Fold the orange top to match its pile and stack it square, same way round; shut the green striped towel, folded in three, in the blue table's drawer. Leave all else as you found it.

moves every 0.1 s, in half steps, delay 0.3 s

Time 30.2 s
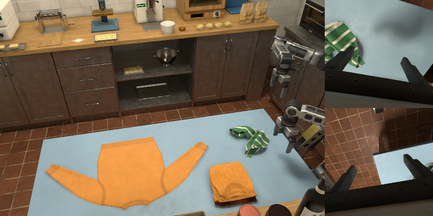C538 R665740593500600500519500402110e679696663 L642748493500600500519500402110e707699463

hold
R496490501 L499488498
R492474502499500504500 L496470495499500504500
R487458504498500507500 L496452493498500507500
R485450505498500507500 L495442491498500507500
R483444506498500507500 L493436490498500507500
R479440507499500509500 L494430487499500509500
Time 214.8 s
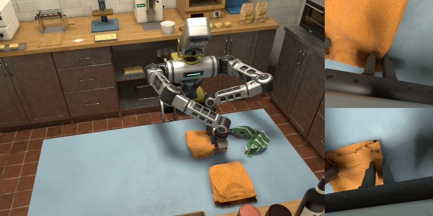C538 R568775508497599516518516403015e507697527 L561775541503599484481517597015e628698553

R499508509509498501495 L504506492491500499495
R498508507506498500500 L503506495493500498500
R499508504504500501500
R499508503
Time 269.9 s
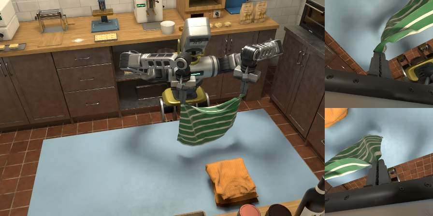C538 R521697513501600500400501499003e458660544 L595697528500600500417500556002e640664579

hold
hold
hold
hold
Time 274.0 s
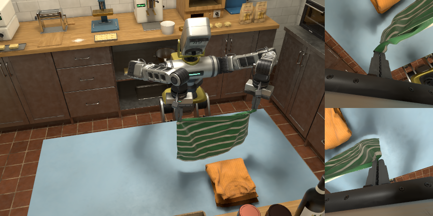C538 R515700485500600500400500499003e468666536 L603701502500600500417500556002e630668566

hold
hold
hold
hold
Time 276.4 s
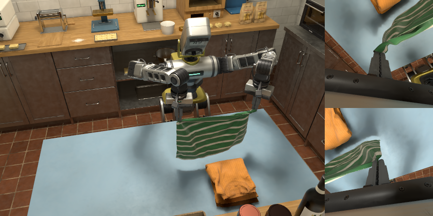C538 R515700485500600500400500499003e468666536 L603701502500600500417500556002e630668566

hold
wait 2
R499508498 L501508497
R499516496 L503516495
R499522496502498499500 L503522497
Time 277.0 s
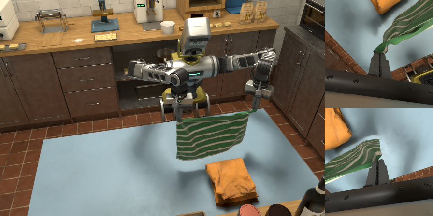C538 R515700485500600500400500499003e468666536 L603701502500600500417500556002e630668566

R497524499 L504524499e508502504
R498526501 L503526501
R497530505 L500528506
R496534514 L498534513
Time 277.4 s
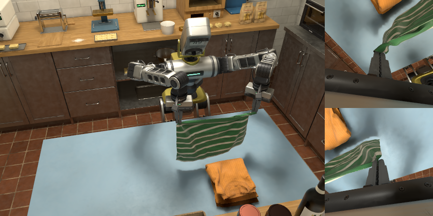C538 R515704485500600500400500498003e468667535 L604704502500600500417500556002e631670565

R495536525 L495536523
R495538531e470504510 L495538531
R493540532 L496540533
R494538533 L494540533
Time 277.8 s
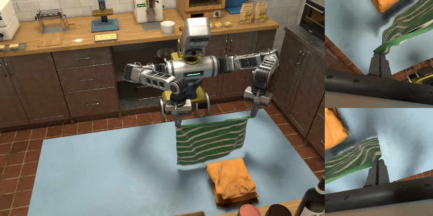C538 R515711487500600500400500498003e464670535 L603711504500600500417500556002e634671567

R493540536 L493540536
R493542538 L493542538
R494542540 L494542540
R492542540 L494544540
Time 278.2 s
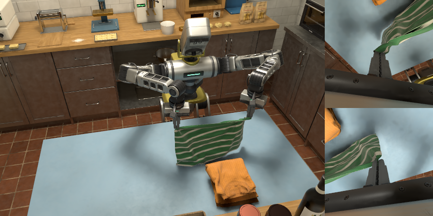C538 R513719493500600500400500498003e457671537 L602719510500600500417500556002e640674571

R490544541 L493544542
R492546540 L491546543500500500500e518508517
R493546542 L493546542
R491548545 L493546542
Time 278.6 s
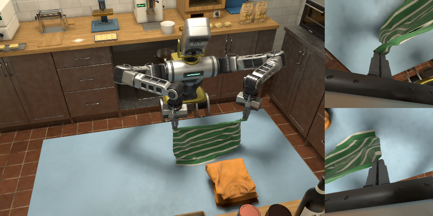C538 R511730503500600500400500498003e450674539 L600730520500600500417500556002e646677575

R491548543 L493548542
R491546543e482510508 L493548542
R493546542e485508507 L493546544
R493544542 L493544542
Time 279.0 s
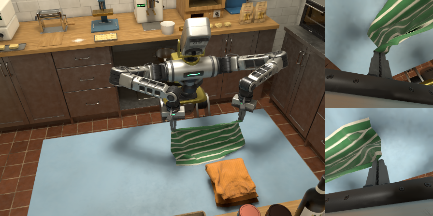C538 R510739511500600500400500498003e444677541 L599739528500600500417500556002e650680579

R491544543 L492544540
R490542541 L492542540
R492542540 L493540542
R494540540 L493540542
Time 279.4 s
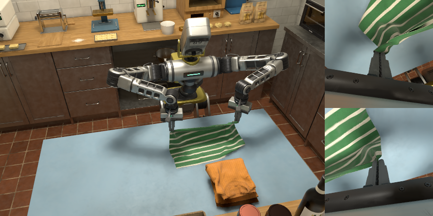C538 R508750522500600500400500498003e441680542 L597750539500600500417500556002e653684581

R494538540 L493538538
R493536538 L493536536e505508503
R493534536 L493536536
R492532534 L495534535
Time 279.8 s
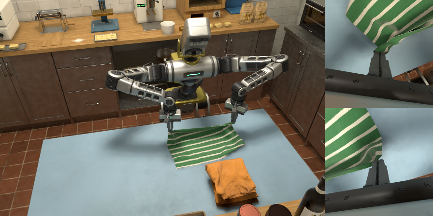C538 R506759531500600500400500498003e438684542 L595759548500600500417500556002e656687583

R494532533 L494530533
R495528529 L495528529
R495524525 L495526525
R496522520e497520497 L496522520
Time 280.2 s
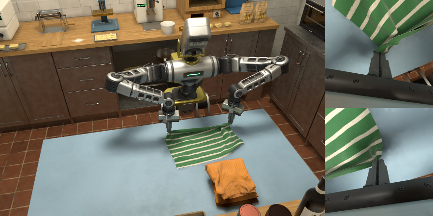C538 R505766538500600500400500498003e437687542 L594766555500600500417500556002e657690583

R497518518e497524497 L497518518
R498514513 L498514513
R497512509 L499512509
R497508505 L500508506
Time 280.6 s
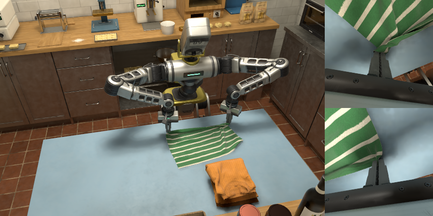C538 R504772544500600500400500498003e437690541 L592772561500600500417500556002e657693582

hold
L500500500
hold
R500500500 L500500500500500500510
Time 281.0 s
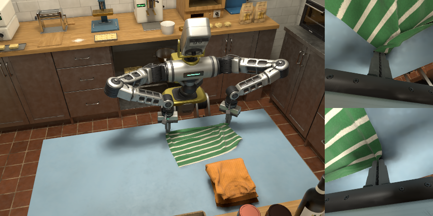C538 R503775546500600500400500498003e436693541 L592775563500600500417500556002e657695582

L500500500500500500508
L500498500500500500508
hold
L500496500500500500509
L500496500
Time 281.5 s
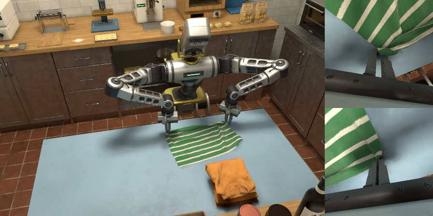C538 R503775546500600500400500498003e436693541 L592775563500600500417500556010e657695582

L502494499499500498504
L504490499500502500500
L506482498500504500503
L510474497500504500500e506482517
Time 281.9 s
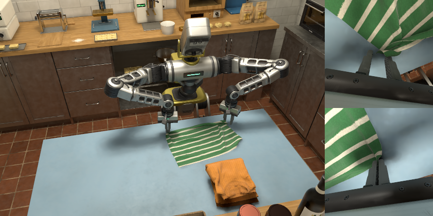C538 R503775546500600500400500498003e436693541 L592774563500600500417500556030e657694582

L512468498500504500503
L511464496500504500500
L508464498500504500500
L504464494
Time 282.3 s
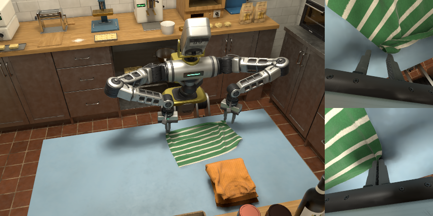C538 R503775546500600500400500498003e436693541 L593770563500600500418500558037e658692585

L504468492500500500504
L503468489500498500500
L501468485
L502468480500498500500
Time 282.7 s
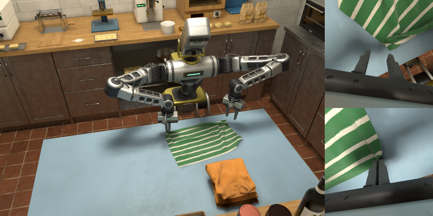C538 R503775546500600500400500498003e436693540 L595762562500600500420500560040e659689590

L501468479500498500503
L503468476500498500500
L502468474500498500500
L502468472500498500500e490478495
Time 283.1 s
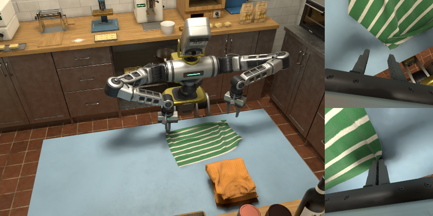C538 R503775546500600500400500498003e436693540 L596756559500600500419500559044e659687591

L501468470500498500503
L500466466500496500500
L500468466
L500482479
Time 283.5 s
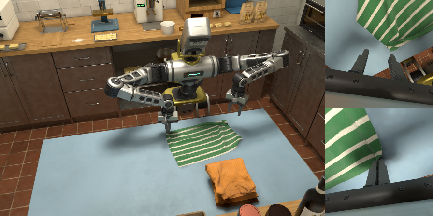C538 R503775546500600500400500498003e436693540 L596748553500600500418500557047e658683590

hold
L500500500
hold
L499500498
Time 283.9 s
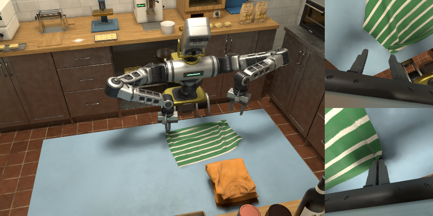C538 R503775546500600500400500498003e436693540 L596742547500600500417500556050e656680588

L491500492498500501500
L482500485496500501497
L476502478496500501500
L473502475495498504500
L468502472495498504500
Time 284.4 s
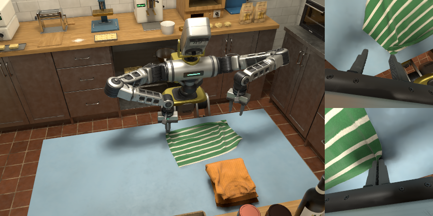C538 R503775546500600500400500498003e436693541 L595742546500600499417500556050e655680587

L463502470495500504496
L460502467493500504500
L459502465491500505500
L455504464494500506500e469490468
